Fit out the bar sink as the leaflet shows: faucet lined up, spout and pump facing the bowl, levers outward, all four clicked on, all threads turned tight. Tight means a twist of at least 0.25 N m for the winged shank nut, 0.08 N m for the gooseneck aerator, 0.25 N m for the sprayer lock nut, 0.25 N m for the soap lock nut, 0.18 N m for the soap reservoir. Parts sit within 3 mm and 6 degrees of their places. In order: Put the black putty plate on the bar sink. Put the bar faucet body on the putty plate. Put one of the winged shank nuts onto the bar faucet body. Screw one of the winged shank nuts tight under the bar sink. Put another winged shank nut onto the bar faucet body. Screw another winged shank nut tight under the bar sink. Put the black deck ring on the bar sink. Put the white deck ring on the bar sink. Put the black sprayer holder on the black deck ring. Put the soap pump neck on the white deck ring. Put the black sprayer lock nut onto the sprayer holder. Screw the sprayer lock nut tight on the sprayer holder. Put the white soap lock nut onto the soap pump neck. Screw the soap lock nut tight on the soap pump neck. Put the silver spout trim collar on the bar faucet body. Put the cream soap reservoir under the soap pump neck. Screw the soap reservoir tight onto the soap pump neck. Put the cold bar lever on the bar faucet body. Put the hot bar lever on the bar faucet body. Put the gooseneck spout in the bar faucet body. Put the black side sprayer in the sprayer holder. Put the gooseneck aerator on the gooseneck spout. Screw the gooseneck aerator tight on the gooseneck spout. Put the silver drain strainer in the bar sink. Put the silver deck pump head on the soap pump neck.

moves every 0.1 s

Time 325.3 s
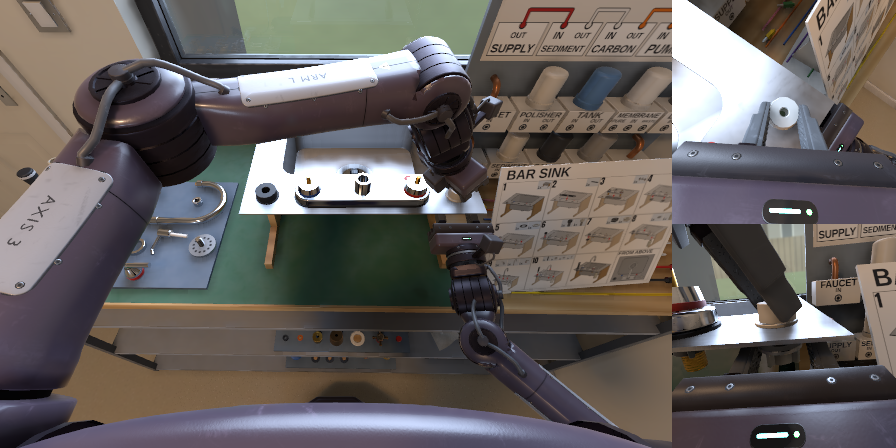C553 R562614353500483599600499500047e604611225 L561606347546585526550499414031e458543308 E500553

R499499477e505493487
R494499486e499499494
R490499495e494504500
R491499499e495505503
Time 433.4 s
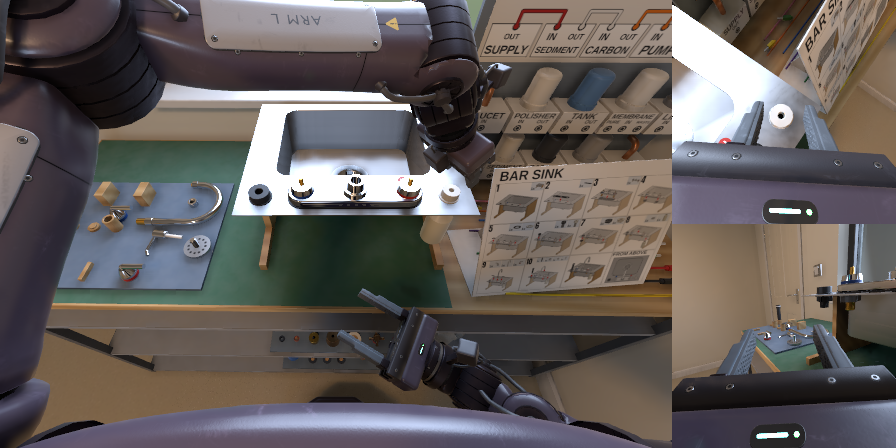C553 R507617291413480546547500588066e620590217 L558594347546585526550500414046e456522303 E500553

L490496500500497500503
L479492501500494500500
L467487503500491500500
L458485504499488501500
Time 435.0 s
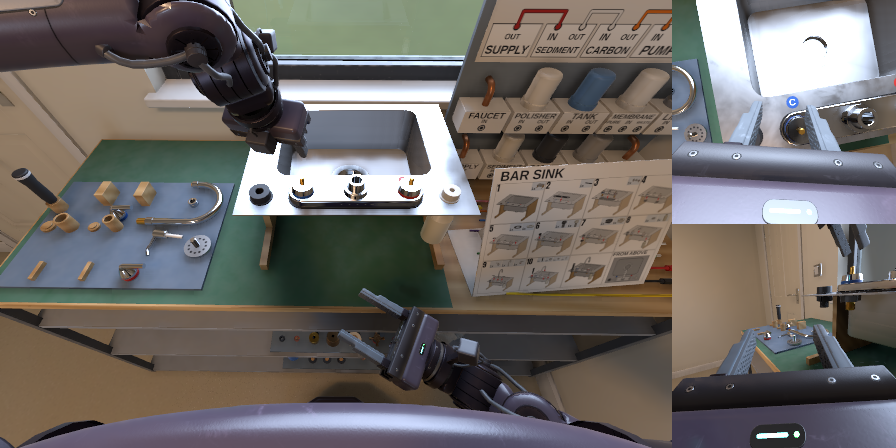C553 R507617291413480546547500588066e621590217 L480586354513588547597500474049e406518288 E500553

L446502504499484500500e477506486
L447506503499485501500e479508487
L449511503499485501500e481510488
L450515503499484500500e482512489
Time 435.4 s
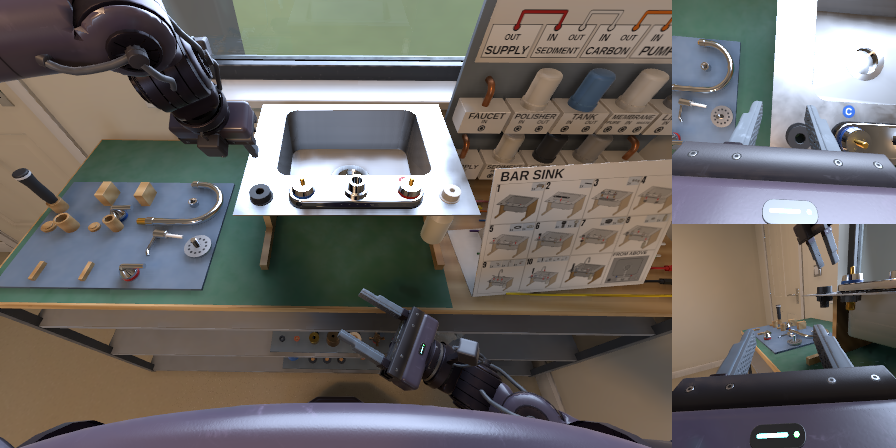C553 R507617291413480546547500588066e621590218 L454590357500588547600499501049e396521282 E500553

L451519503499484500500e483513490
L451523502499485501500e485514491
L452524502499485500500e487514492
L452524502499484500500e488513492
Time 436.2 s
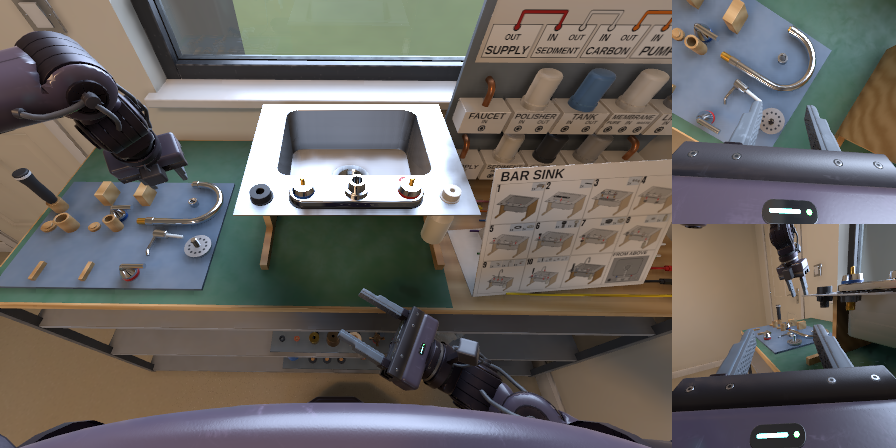C553 R508617291413480546547500588066e621590218 L411612359480590539588499547049e384534274 E500553

L453523502499485500500e497508499
L453523501500484500500e496511498
L454523501500485500500e496517500
L453524501499485500500
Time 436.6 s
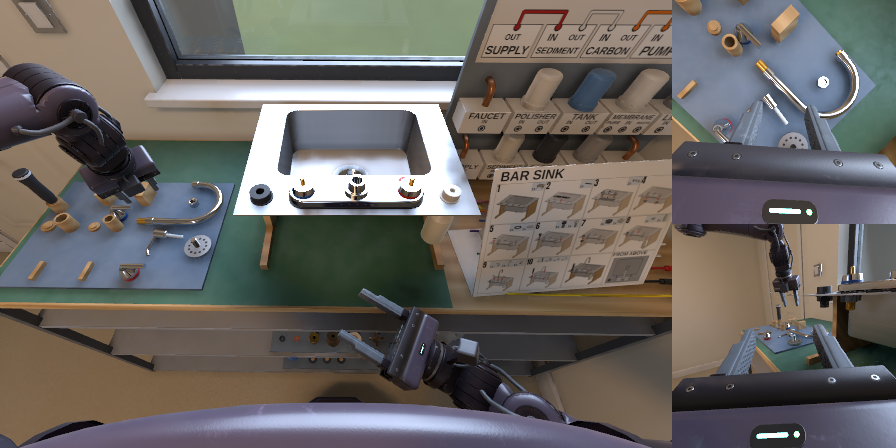C553 R508617291413480546547500588066e621590217 L392622360473590533576500564049e382540272 E500553

L453523502500485499500
L455523502500485499500e501516505
L457522501500485500500e504514509
L461519501500487500500e506511512
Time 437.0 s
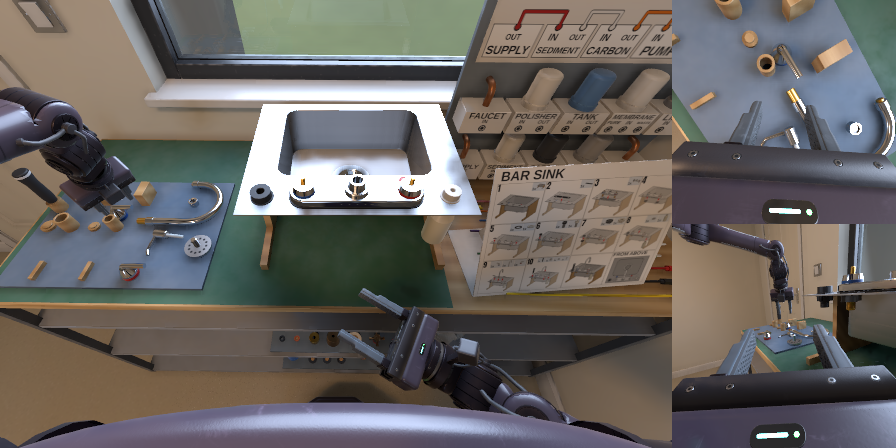C553 R508617291413480546547500588066e622590217 L370633362466591524557500582049e383546275 E500553

L470513501500490500500e505512509
L480509499500493500500e503512507
L491504499e503504504
Le502500504
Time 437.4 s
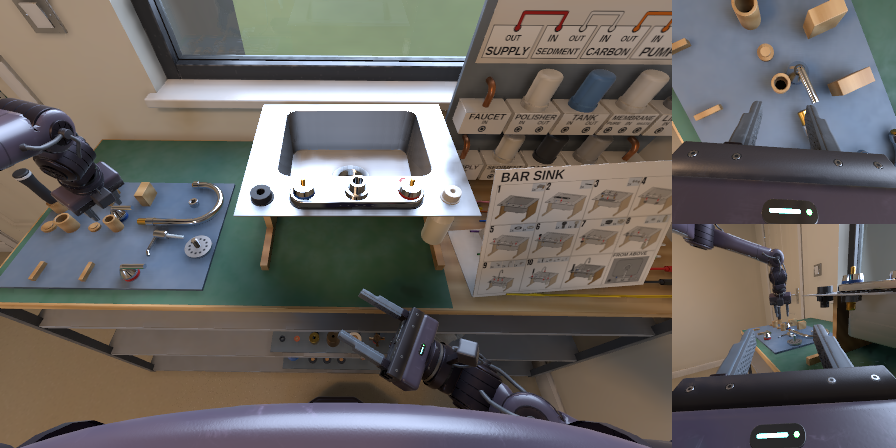C553 R508618291413480546547500588066e621590217 L362638362465591520550500587049e384550277 E500553

hold
hold
hold
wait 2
L502499499
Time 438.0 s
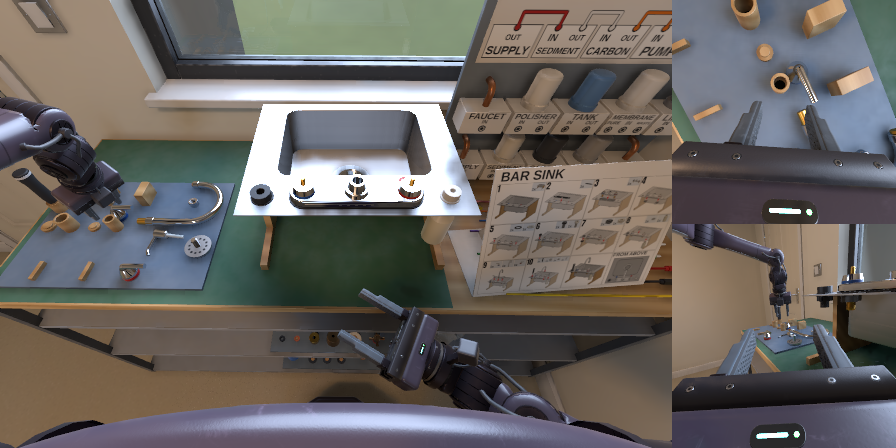C553 R508617291413480546547500588066e621590217 L362638362465591521550500587049e384550277 E500553

hold
hold
hold
B503503500
B512512500
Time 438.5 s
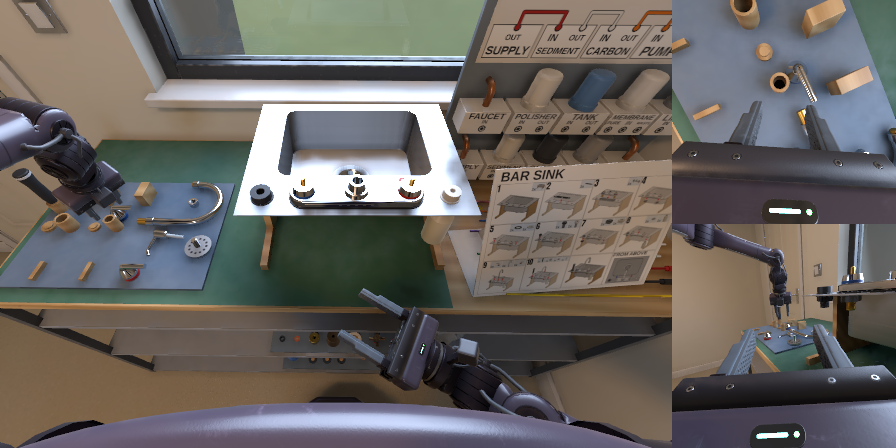C553 R507617292413480546547500588066e621590218 L362637362465591521550500587049e384550278 E500553

B522524500
B530532500
R494500503 B532533501
B528529501
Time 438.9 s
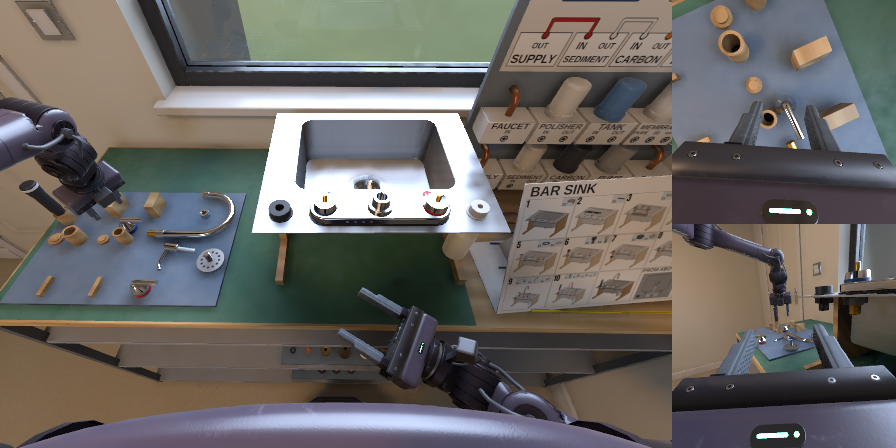C553 R507617292413480546547500588066e621590217 L362638362465591520550500587049e385550278 E500553

B518519500
hold
hold
R505499495500500500500
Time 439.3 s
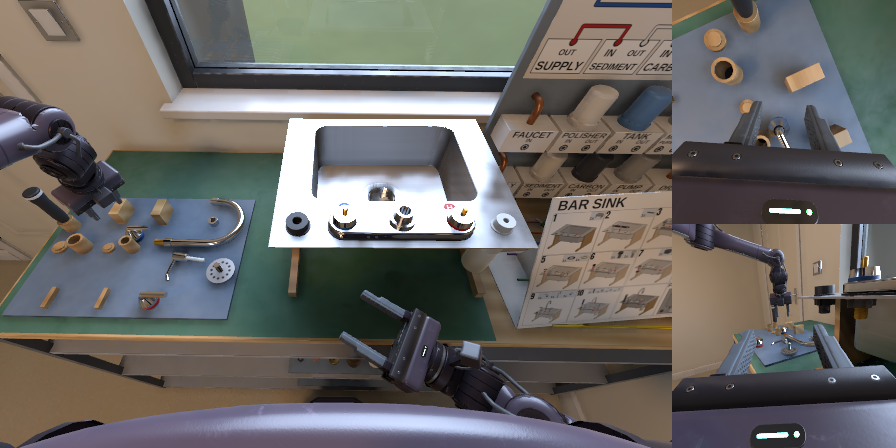C553 R509617290413480546547500588066e623589216 L363637361465591521550500587049e384549276 E500553

hold
hold
hold
hold
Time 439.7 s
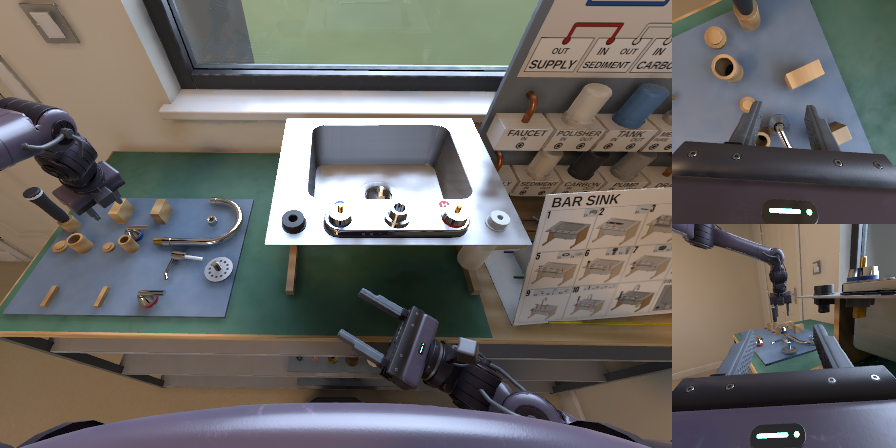C553 R507617291413481546547500588066e622590217 L362638362465591520550500587049e384550277 E500553

R502499497
L502496497
hold
L500502499
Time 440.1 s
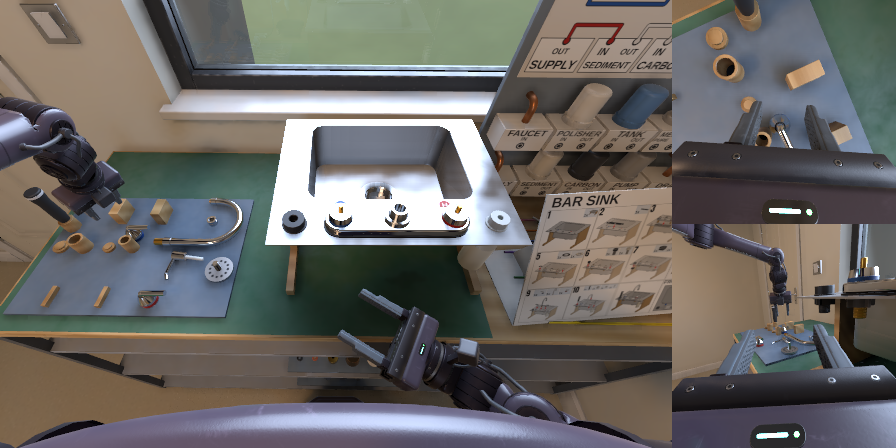C553 R507617291413481546547500588066e621590218 L362637362465591521550500587049e384550277 E500553

L498511499
L497516499
L499515498
L501510498
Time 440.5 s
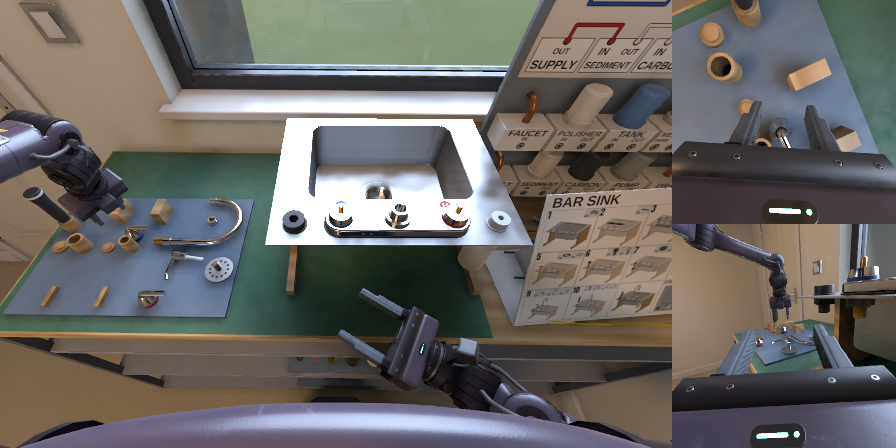C553 R508617291413481546547500588066e622590217 L361643361465591520550500587049e385552278 E500553

L501505498
L501500499
hold
hold
L502498499498501498500
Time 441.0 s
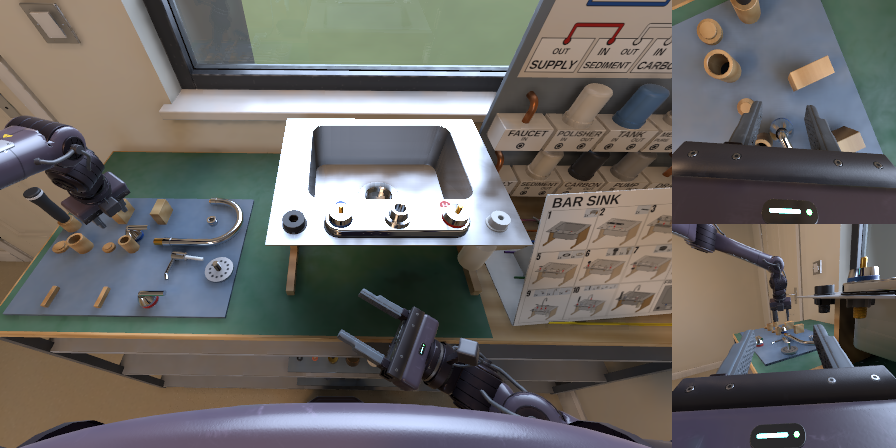C553 R508617291413481546547500588066e621590217 L361645361465591521550500587049e385553278 E500553

L504498498497503496500
L507497497496506493500
L508496495494507491500
L509496495492508490500
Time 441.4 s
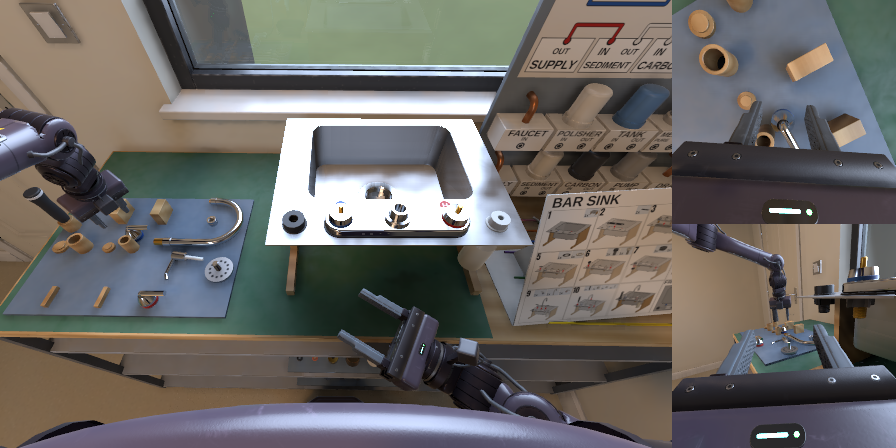C553 R508617291413481546547500588066e622590217 L364644360476596516557500582049e385552279 E500553

L510496495491508489500
L510497494491508489500
L509498494492508490500
L507500495493507492500
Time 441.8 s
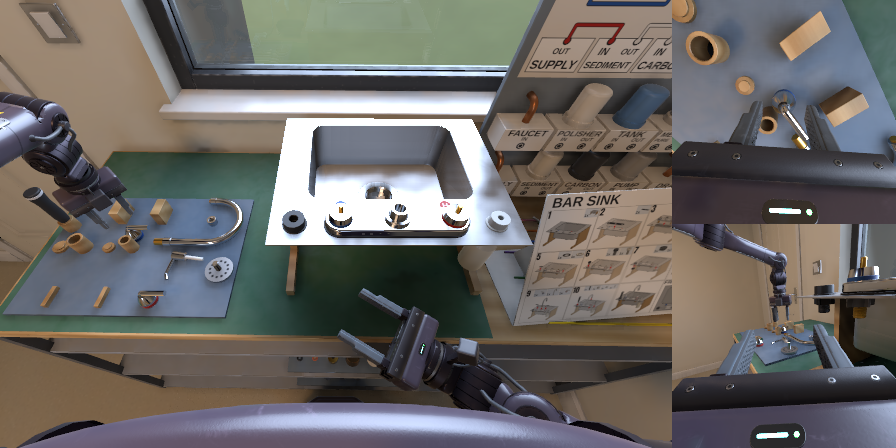C553 R508617291413481546547500588066e621590217 L367643358493600505567500574049e391553286 E500553

L506503495494505494500
L505504497497503497500
L503504498499501499500
L501503497
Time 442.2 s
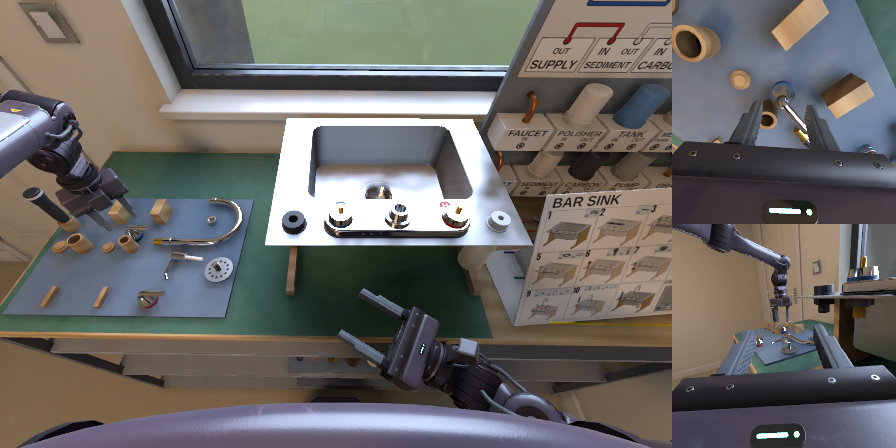C553 R507617291413481546547500588066e621590217 L369645358500600500571500571049e396555291 E500553

L500501498500500500500
hold
hold
L502502498
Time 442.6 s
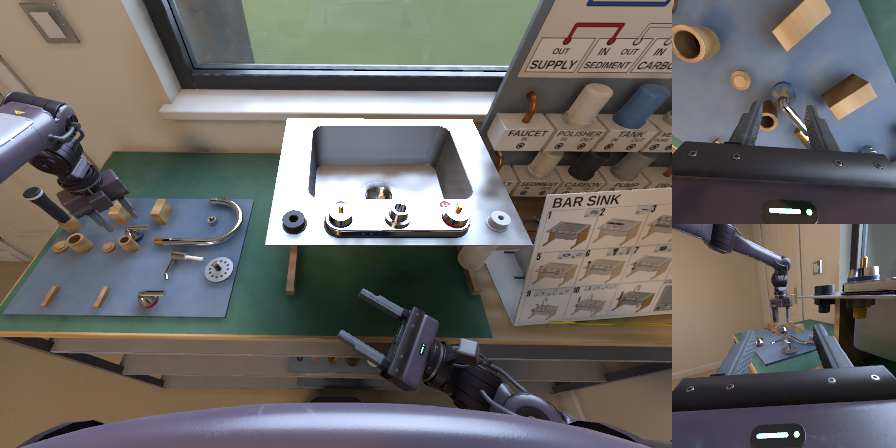C553 R508617291413481546547500588066e622590217 L369646358500600500571500571049e397556292 E500553

L502506497
L501512497
L501517497
L501519498
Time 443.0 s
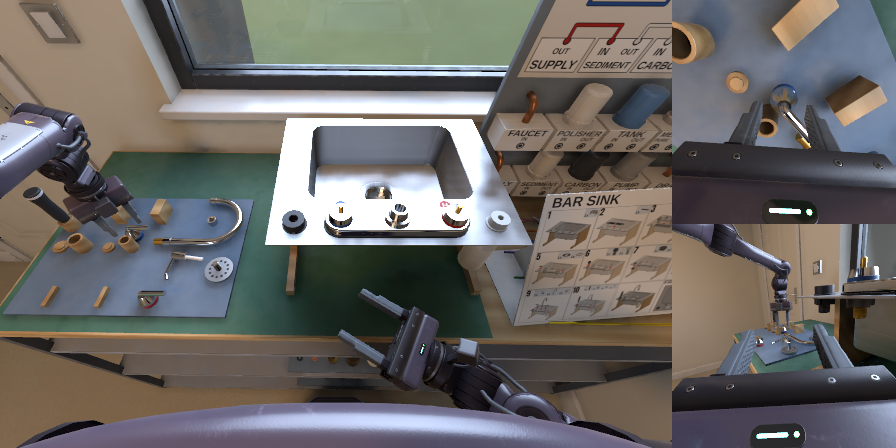C553 R508617291413481546547500588066e622590217 L369652357500600500571500571049e397559292 E500553

L501519498
L501516498
L501512498
L501508499
